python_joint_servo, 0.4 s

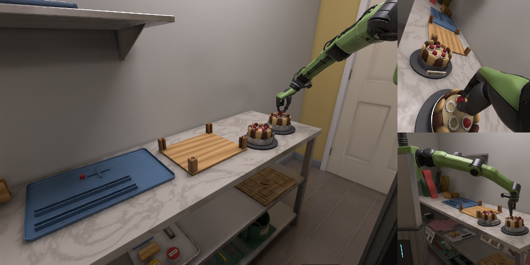R joints -53 72 34 55 72, 131 -718 951, 0 0 -100, 100 0 0, 4, tips 15 34 125, 15 62 125, 7 44 66, -10 42 59. Torso joints 843. Base. Camera 600 476 1323, 3 -92 -39, -100 -2 -3
arm.servo_j([-0.920, 1.261, 0.599, 0.968, 1.263])
arm.gripper.move(0.004)
arm.move_thumb(0.015, 0.034, 0.125)
arm.move_index(0.015, 0.062, 0.125)
arm.move_middle(0.007, 0.044, 0.066)
arm.move_ring(-0.010, 0.042, 0.059)
torso.move(0.843)
base.move(0.000, 0.000, 0.000)

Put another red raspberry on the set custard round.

arm.servo_j([-0.933, 1.255, 0.600, 1.007, 1.209])
arm.gripper.move(0.000)
arm.move_thumb(0.015, 0.042, 0.122)
arm.move_index(0.016, 0.055, 0.124)
